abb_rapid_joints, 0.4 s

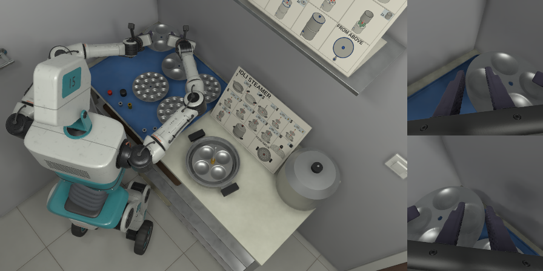R joints 97 29 -104 57 -79 27 23, 796 -151 979, 75 39 -54, 24 -91 -33, 39. L joints 106 -3 -119 58 -120 54 109, 757 -3 978, 84 5 -54, 27 -90 33, 39. Torso joints 289. Base. Camera -455 -540 2394, 46 7 -88, 26 -96 6
T_ROB_R: MoveAbsJ [97.2,28.6,-104.0,57.5,-78.7,27.2,22.7], vmax, fine, tool0;
T_ROB_R: g_MoveTo 38.8;
T_ROB_L: MoveAbsJ [105.6,-3.5,-119.4,57.6,-120.3,53.6,108.7], vmax, fine, tool0;
T_ROB_L: g_MoveTo 38.6;
Set_torso [289.4];
Set_base [0.0,0.0,0.0];

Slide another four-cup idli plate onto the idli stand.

T_ROB_R: MoveAbsJ [107.1,42.4,-107.7,81.4,-81.3,28.6,29.3], vmax, fine, tool0;
T_ROB_R: g_MoveTo 37.9;
T_ROB_L: MoveAbsJ [116.0,-1.6,-115.5,78.1,-118.9,68.4,121.2], vmax, fine, tool0;
T_ROB_L: g_MoveTo 37.7;
Set_torso [288.5];
Set_base [-0.1,0.0,0.0];
